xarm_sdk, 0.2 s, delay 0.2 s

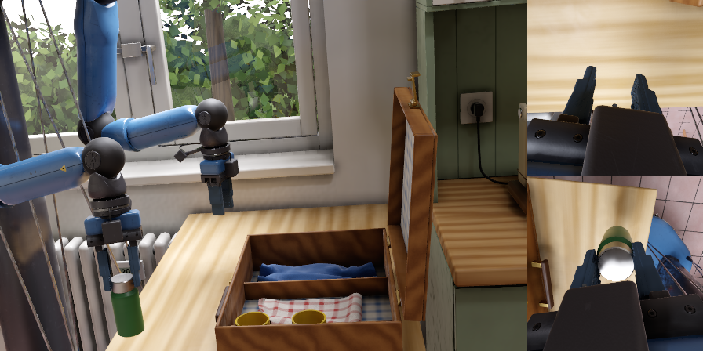R 301 -239 156, 10 -18 -98, -88 -47 0, 41. L 317 205 139, 1 0 -100, -3 -100 0, 44. Base. Camera 943 -1198 659, -33 90 -28, 94 32 -10
right.set_servo_cartesian([300.6, -238.7, 156.3, -179.8, -11.9, -62.3])
right.set_gripper_position(370)
left.set_servo_cartesian([316.5, 204.9, 138.9, 180.0, -0.3, -1.8])
left.set_gripper_position(398)
base.move(0.0, 0.0, 0.0)

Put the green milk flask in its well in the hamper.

right.set_servo_cartesian([329.9, -234.5, 195.2, -179.8, -11.8, -51.0])
right.set_gripper_position(282)
left.set_servo_cartesian([316.6, 204.8, 139.1, 179.9, -0.3, -1.8])
